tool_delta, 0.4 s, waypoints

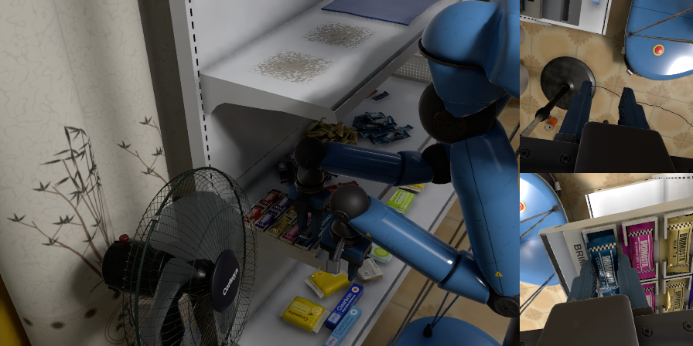R 78 915 1058, -1 100 0, -82 -1 57, 27. L 141 881 879, 2 98 20, 82 10 -56, 33. Base. Camera 1669, -3 57 82, 100 5 0

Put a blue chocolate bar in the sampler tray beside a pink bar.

R500500509501499500490 L500500500 B500500500
